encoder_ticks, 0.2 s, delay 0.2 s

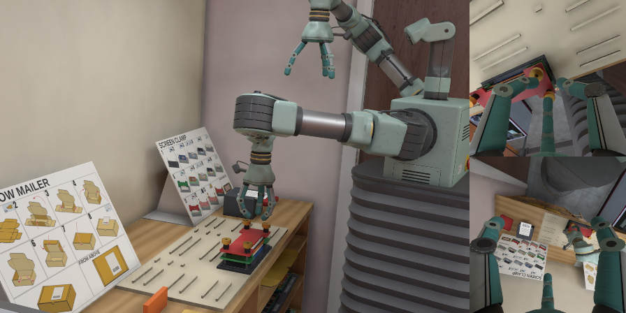R joints 131 9 -80 78 -108 145 113, 382 -1 512, 0 0 -100, 0 100 0, 142, tips 0 -82 147, 71 41 147, -71 41 147. L joints 101 45 -112 119 -116 88 -25, 430 214 110, 0 1 -100, 33 -94 -1, 35, tips 0 25 146, 22 -12 146, -23 -13 147. Torso joints 412. Base. Camera -283 1517 577, 51 -84 -20, -85 -53 6
3543,2151,1136,2936,818,3693,3334,142,0,-82,147,71,41,147,-71,41,147,3193,2564,771,3398,723,3049,1769,35,0,25,146,22,-12,146,-23,-13,147,412,0,0,2048

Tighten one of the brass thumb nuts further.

3541,2153,1138,2940,818,3692,3338,142,0,-82,147,71,41,147,-71,41,147,3128,2569,850,3360,677,3114,2349,34,0,25,146,22,-12,146,-22,-13,147,413,0,0,2048
